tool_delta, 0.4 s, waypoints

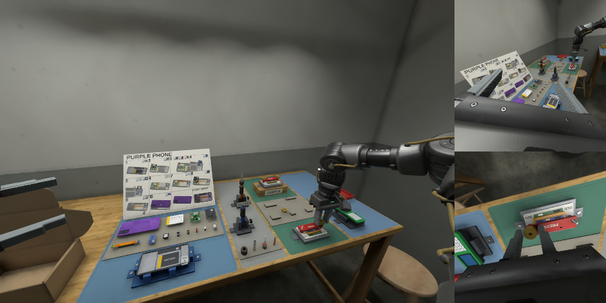R 379 453 493, 0 100 0, -97 0 -25, 32. L -373 200 276, 64 7 77, 70 36 -62, 110. Base. Camera 509, 0 31 95, 100 0 0

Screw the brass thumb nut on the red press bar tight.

R500500500500500389500 L500500500 B500500501
